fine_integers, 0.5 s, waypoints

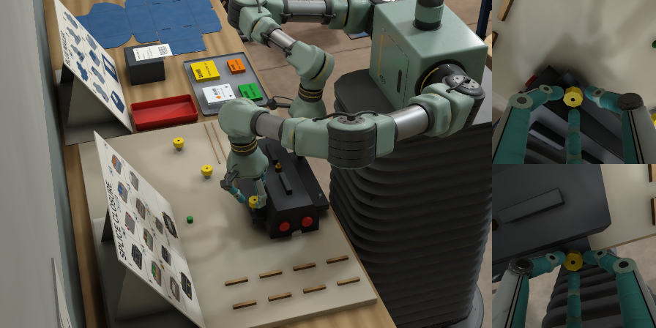R 335 2 108, 11 0 -99, -74 -66 -8, 30, tips 0 -22 146, 20 12 147, -20 11 147. L 509 161 111, -11 0 -99, 96 -27 -11, 35, tips 0 26 147, 22 -13 146, -22 -12 146. Base. Camera 845 1470 1291, -19 -76 -62, -97 26 -2
33527,227,10849,-28186,12701,-1632,2951,0,-2238,14650,2004,1154,14651,-1978,1127,14684,50868,16130,11141,-24509,-18530,1385,3506,0,2632,14681,2175,-1293,14623,-2167,-1239,14617,0,0,0

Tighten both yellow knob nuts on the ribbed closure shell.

33716,229,10035,-29739,9034,-1744,769,0,-59,13582,-597,-435,13048,701,-361,13098,50844,16071,11107,-8452,-29162,432,3539,0,2580,14679,2179,-1288,14626,-2122,-1251,14611,9,11,3
